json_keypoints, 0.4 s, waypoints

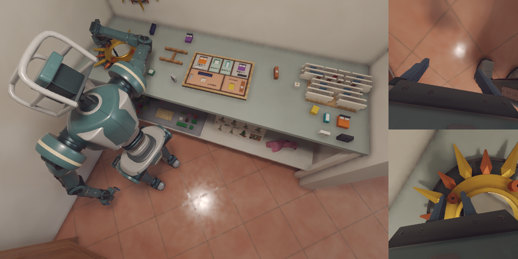R 568 -465 876, 40 -25 -88, -53 -85 0, 35. L 95 375 295, -1 1 -100, 0 -100 -1, 110. Base. Camera -559 97 1796, 25 -32 -91, -85 -53 -5
{"right": {"points": [520.0, -435.3, 981.8, 582.3, -441.7, 875.7, 553.1, -488.7, 875.8]}, "left": {"points": [96.2, 373.7, 414.7, 95.4, 310.0, 294.1, 95.2, 440.0, 295.5]}, "base": [0.0, 0.0, 0.000]}

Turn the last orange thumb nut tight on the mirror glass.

{"right": {"points": [528.0, -442.0, 985.4, 582.0, -443.6, 875.0, 555.1, -489.6, 875.3]}, "left": {"points": [96.4, 373.5, 414.7, 95.6, 309.8, 294.0, 95.4, 439.8, 295.4]}}
